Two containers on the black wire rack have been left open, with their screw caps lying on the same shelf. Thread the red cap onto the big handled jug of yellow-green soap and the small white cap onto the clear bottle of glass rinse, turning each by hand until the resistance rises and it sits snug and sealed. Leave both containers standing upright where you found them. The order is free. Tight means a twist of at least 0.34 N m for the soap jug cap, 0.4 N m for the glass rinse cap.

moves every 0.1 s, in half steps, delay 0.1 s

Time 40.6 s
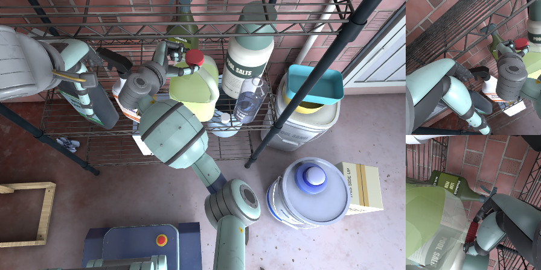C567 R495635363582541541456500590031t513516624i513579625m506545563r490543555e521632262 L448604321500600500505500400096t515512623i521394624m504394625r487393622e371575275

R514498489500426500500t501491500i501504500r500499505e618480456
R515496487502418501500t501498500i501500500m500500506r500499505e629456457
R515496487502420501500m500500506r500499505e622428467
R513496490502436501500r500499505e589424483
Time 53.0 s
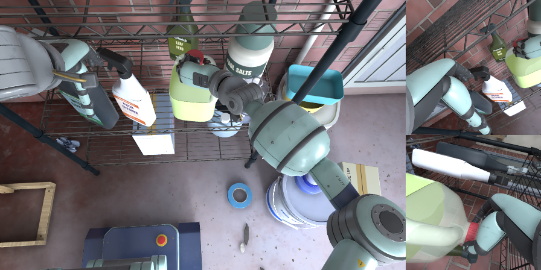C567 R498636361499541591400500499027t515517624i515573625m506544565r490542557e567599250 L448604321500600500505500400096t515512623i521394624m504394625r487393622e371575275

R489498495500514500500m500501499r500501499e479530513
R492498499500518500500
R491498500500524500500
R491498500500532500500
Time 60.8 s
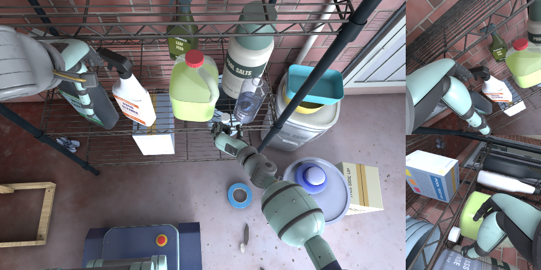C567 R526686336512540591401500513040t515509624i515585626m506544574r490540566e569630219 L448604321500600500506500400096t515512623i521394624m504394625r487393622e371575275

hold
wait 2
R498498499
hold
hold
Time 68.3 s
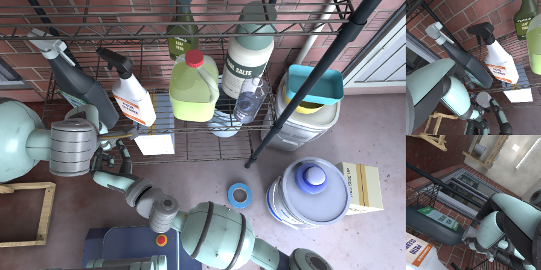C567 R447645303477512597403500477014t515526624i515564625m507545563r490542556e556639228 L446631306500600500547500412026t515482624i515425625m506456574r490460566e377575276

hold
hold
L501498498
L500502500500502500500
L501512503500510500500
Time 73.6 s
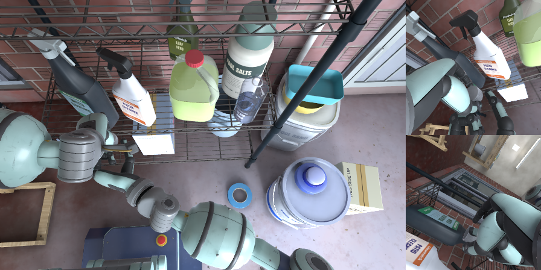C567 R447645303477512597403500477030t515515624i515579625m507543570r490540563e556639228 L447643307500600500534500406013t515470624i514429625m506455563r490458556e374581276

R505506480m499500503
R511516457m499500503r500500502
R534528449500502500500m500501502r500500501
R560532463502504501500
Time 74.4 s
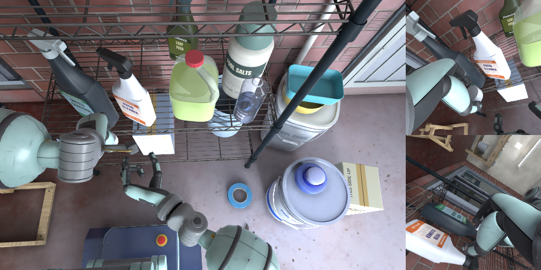C567 R466653298482510598402500482031t515515624i515578625m506544574r490540566e564639208 L446643307500600500535500406013t515471624i514429625m506455563r490458556e374581276

R598522541504510502500 L502490495500444500500e550502505
R598520541504508502500 L503490493500426500500e570470505
R597520539504508500500 L502488495502416501500e581444501
R597520539504510500500 L502486495502414501500e573464498
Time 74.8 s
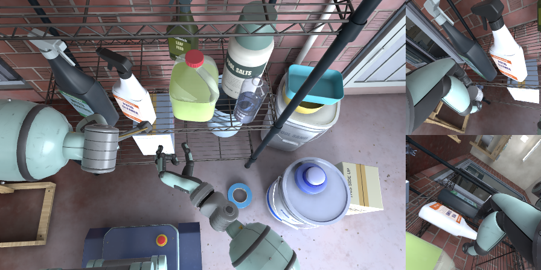C567 R486658307487507599401500487031t515515624i515578625m506544574r490540566e566638199 L447642306501600500572499430013t515471624i514429625m506455563r490458556e384579277

R596522541504510502500 L502484495502416501500e555522499
R595520542504510500500 L501486494500416500500e551536499
R596522541504510500500 L498492495500426500500e545508496
R596522541504510502500 L500492496500440500500e539494496
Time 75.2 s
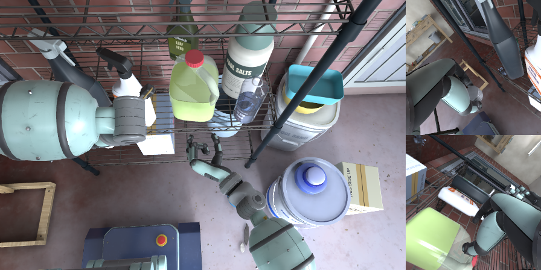C567 R506663317493505600400501493031t515515624i515578625m507544574r490540566e565639196 L447639306500600500599500484013t515471624i514429625m506455563r490458556e396577276

R596518541504508502500 L500490496500462500500e528494497
R594520540503508499500 L500496496500484500500
R594520540503508499500
R590520538504510500500 L499500497
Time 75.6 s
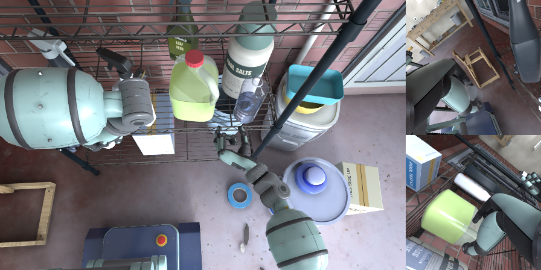C567 R527667326499502600400500499031t515515624i515578625m507544574r490540566e564640199 L448638305500600500600500507013t515471624i514429625m506455563r490458556e400575276

R581518534504508502500 Lt501479493r500499500
R568514528502506501500
R543508517
R517502506
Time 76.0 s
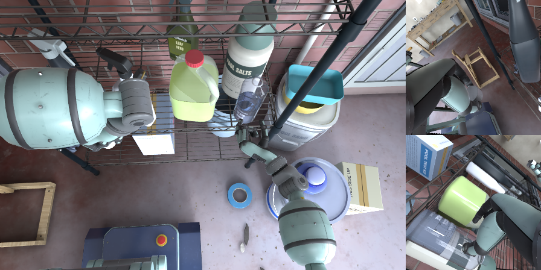C567 R543671333504500600400500504031t515515624i515578625m507544574r490540566e562641205 L448638306500600500600500507013t515470624i514429625m506455563r490457556e400575276

R503498499500502500500
R500498496
hold
Rt500498501i500502501m500499502
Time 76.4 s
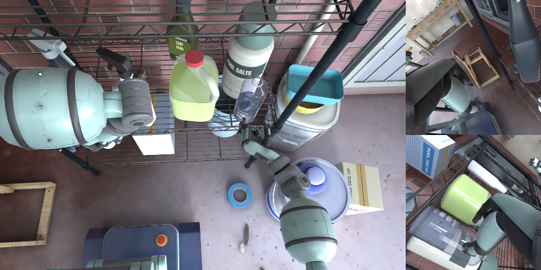C567 R544671333504500600400500504031t515515624i515578625m506544574r490540566e562641207 L447638306500600500600500507013t514470624i514429625m506455563r490457556e400575276

Rt500492501i501510501m499502515r500499507
Rt500482501i504517501m498514536r499505532
Rt501477499i505522499m498545547r498536553
Rt501480498i505516499m499558535r497564546
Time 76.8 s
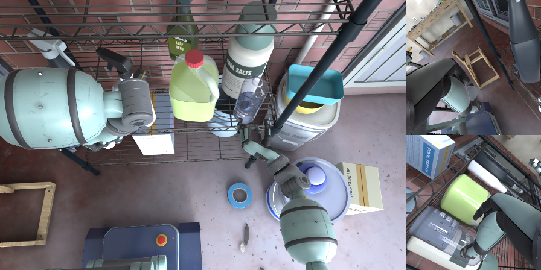C567 R544671333504500600400500504052t514503626i517592627m505549601r490539587e562641206 L447638306500600500600500507013t514470624i514429625m506455563r490457556e400575276

Ri503510498m500548515r498561523
Rm500524501r500532503
Rm500509499r500513498
Rt499500500i500499500m500501499r500503499
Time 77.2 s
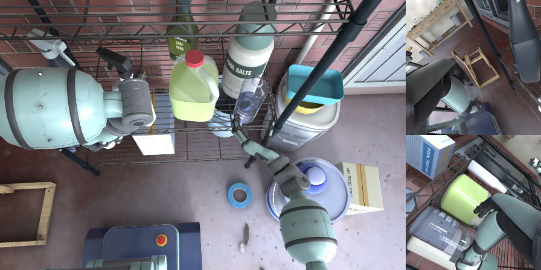C567 R544671333504500600400500504096t515488623i521605624m504604626r487602623e562641206 L447638306500600500600500507013t514470624i514429625m506455563r490457556e400575276

R499498513t500503501i500498501m500499500r500501499
R494496532m500497500
R494496552
R495496566r500499500
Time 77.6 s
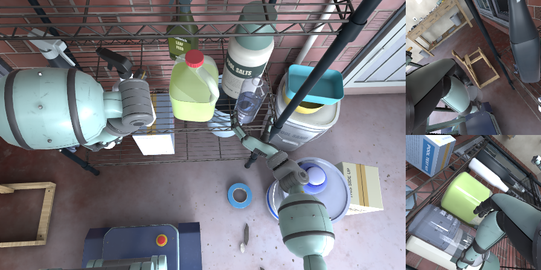C567 R544671338504500600400500504096t515490624i521603625m504603625r487604622e561642210 L447638306500600500600500507013t514470624i514429625m506455563r490457556e400575276

R498494569
R498494563
R500496548
R500498535
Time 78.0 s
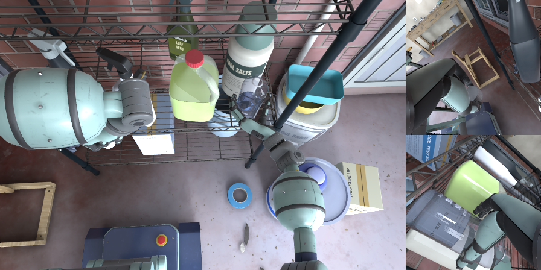C567 R543671352504500600400500504096t515491624i521603625m504603625r487603622e556641224 L447638306500600500600500507013t514470624i514429625m506455563r490457556e400575276

R501498522
R501496513
R500498504
R498498499
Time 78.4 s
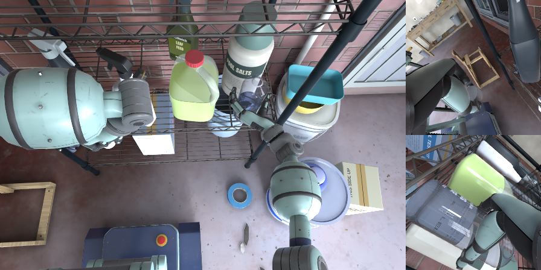C567 R544671358504500600400500504096t515491624i521603625m504603625r487603622e553640232 L447638306500600500600500507013t514470624i514429625m506455563r490457556e400575276

hold
hold
hold
hold
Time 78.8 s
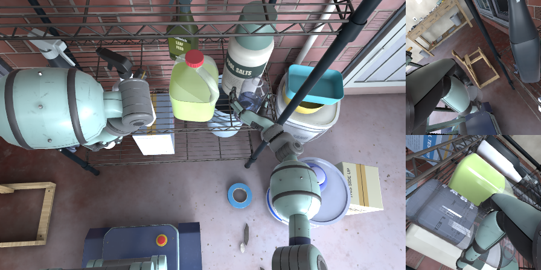C567 R544671358505500600400500505096t515490624i521603625m504603625r487603622e553640232 L447638306500600500600500507013t514470624i514429625m506455563r490457556e400575276

Rt499502500
R498496495
hold
hold
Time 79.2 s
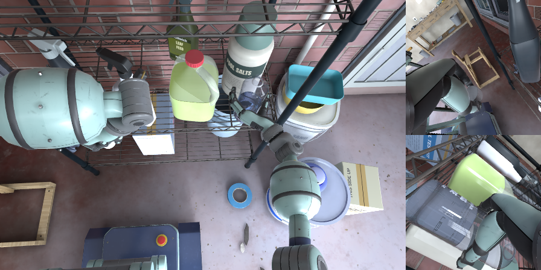C567 R543671358504500600400500504096t515491624i521603625m504603625r487603622e553640232 L447638306500600500600500507013t514470624i514429625m506455563r490457556e400575276

Rt500503501i500499500r500499500
Ri500495500m500496500r500496500
Ri500494500m500495500r500495500
R500496496t500502500i500495500m500495500r500495500
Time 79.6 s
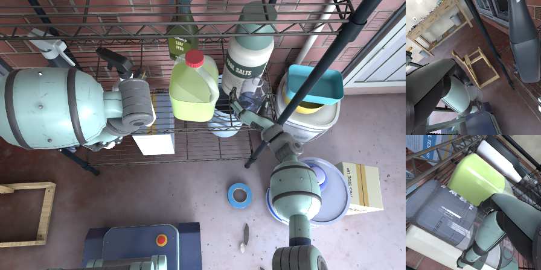C567 R544671358505500600400500505093t515492624i521599625m504601625r487601622e553640232 L448638306500600500600500507013t514470624i514429625m506455563r490457556e400575276

Rt500501500i500495500m500495500r500495500
Ri500495500m500495500r500495500
Ri500495500m500495500r500495500
Ri500495500m500495500r500495500
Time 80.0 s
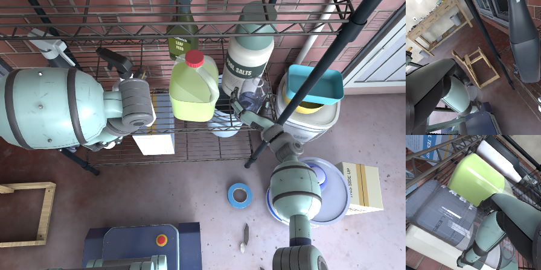C567 R544670358505500600400500505086t515493624i521593625m504594625r487594621e553640232 L447638306500600500600500507013t514470624i514429625m506455563r490457556e400575276

Ri500495500m500495500r500495500
Ri500495500m500495500r500495500
Ri500495500m500495500r500495500
Ri500495500m500495500r500495500
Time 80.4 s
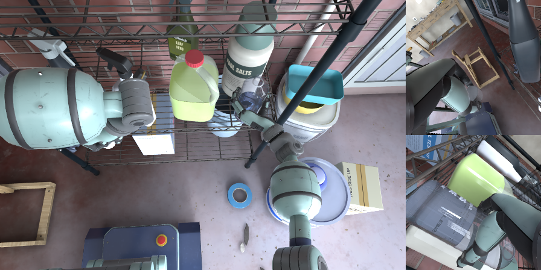C567 R544670358505500600400500505080t515492624i521587625m504588625r487588621e553640232 L447638306500600500600500507013t514470624i514429625m506455563r490457556e400575276

Ri500495500m500495500r500495500
Ri501500500m500495500r500495500
Ri500501500m500495500r500501500
Rt500514503i500494500m500498500r500499500
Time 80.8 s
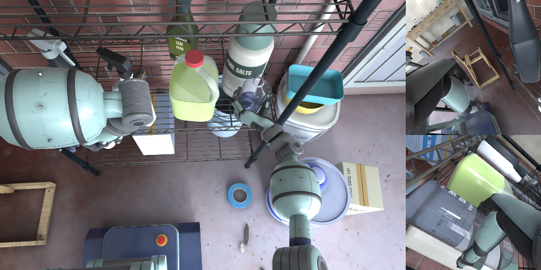C567 R543670358504500600400500504077t515492624i521584625m505583625r487585622e553640232 L447638306500600500600500507013t514470624i514429625m506455563r490457556e400575276

Rt501532502i499484498m500494498r500496500
Rt502547498i499476496m500488497r500493500
Rt502546497i499474496m500486497r501492499
R500488480t501541496i500473495m500484497r501491499
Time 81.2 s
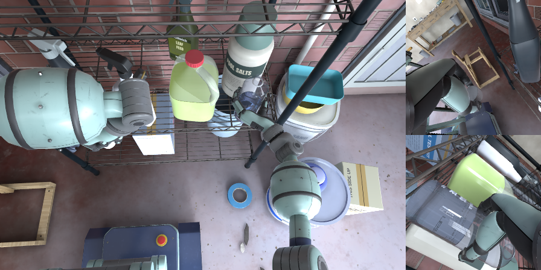C567 R544670358505500600400500505066t516503625i521583625m504584625r487585622e553640232 L447638306500600500600500507013t514470624i514429625m506455563r490457556e400575276

R501476459i500473495
R504474432r500491499
R504478412
R488488409
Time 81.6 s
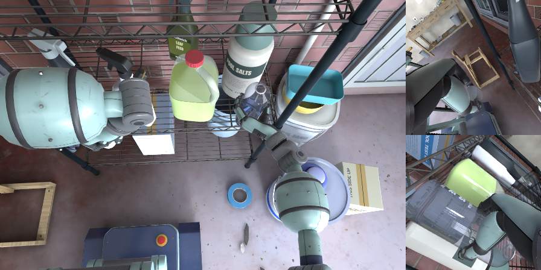C567 R544668348505501600400500505063t517504625i521581625m504581625r488583621e558640223 L448639306500600500600500507013t514470624i514429625m506455563r490457556e400575276

R463494422
R434500442t498538496r501491499
R413502459
R403502467
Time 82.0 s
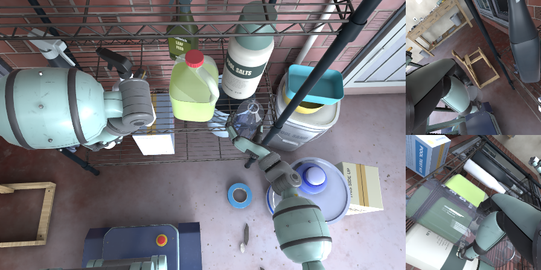C567 R534668334505500600400500505062t517503625i521581625m504581625r488582621e562641206 L448639306500600500600500507013t514470624i514429625m506455563r490457556e400575276

R400504468t497538496
R403504467
R402504469
R402504469t496538496
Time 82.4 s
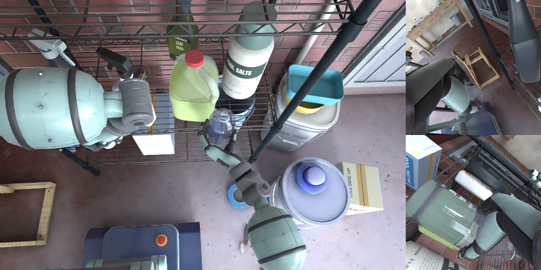C567 R514669327505500600400500505062t517503625i521581625m504581625r488582621e557647200 L448639306500600500600500507013t514470624i514429625m506455563r490457556e400575276

R402504469500498500500
R403508472501492498500
R404512475501486498500
R405516477500482500500
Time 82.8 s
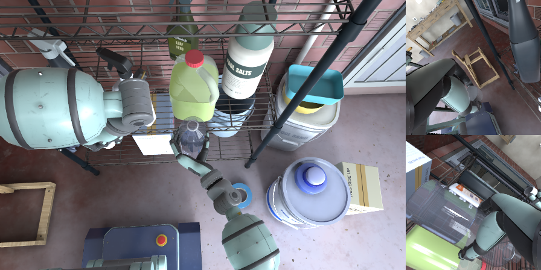C567 R493671322502500600400500502062t516503625i521581625m504581625r488583621e549652198 L447638306500600500600500507013t514470624i514429625m506455563r490457556e400575276

R405516477499480502500
R406516475500478500500t496538496
R406516475500478500500
R406514475500482500500
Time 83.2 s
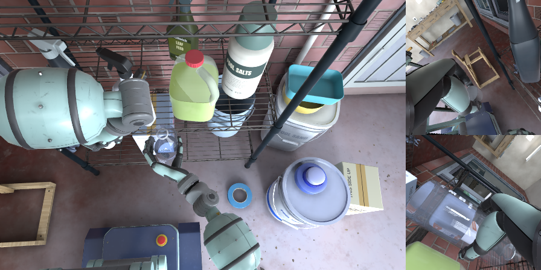C567 R473675317487500599401500487062t516503625i521581625m504581625r488583621e544655202 L447639306500600500600500507013t514470624i514429625m506455563r490457556e400575276

R405510473500484500500
R414502468500488500500
R426494465
R443490470
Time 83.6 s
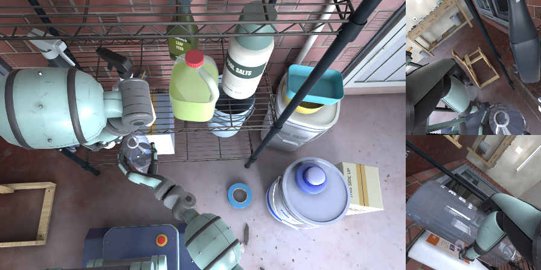C567 R454677312478499598402500478062t516503625i521580625m504581625r488583621e538658206 L447639306500600500600500507013t514470624i514429625m506455563r490457556e400575276

R461490478
R478494486
R485496489t496537496
R491496491
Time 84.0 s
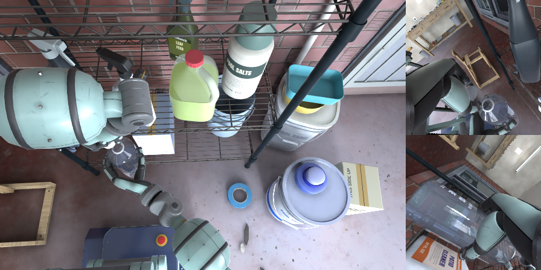C567 R446676308478499598402500478062t516503625i521580625m504581625r488583621e534660205 L447639306500600500600500507013t514470624i514429625m506455563r490457556e400575276

R495496496
hold
hold
R501496498
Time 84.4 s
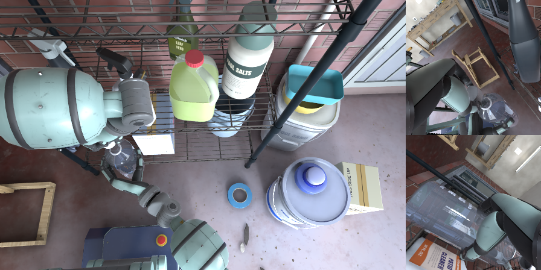C567 R445676307478499597403500478063t515503625i521580625m504581625r488583621e533660205 L447639306500600500600500507013t514470624i514429625m506455563r490457556e400575276

hold
L500504496
L500522496
L500534496
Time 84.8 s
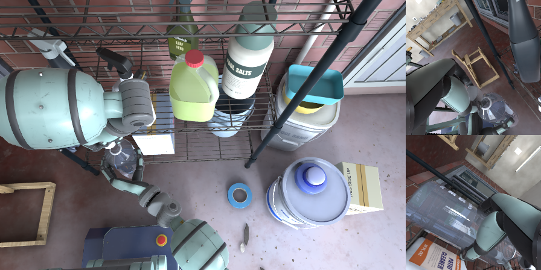C567 R446676307478499597403500478063t515503625i521580625m504581625r488583621e534660205 L447639306500600500600500507013t514470624i514429625m506455563r490457556e400575276

L500530496
L502518496e509528500
L502512496e505532498
L500512496e507528499
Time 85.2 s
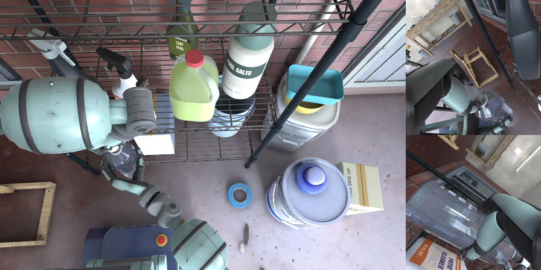C567 R446676307478499597403500478063t515503625i521580625m504581625r488583621e534660205 L448645306500600500600500507013t514470624i514429625m506455563r490457556e401579276

L499512497e505524498
R499498497498500499500 L500516496e510518498
L500518496e512520499
R501494498 L500512496e512510499
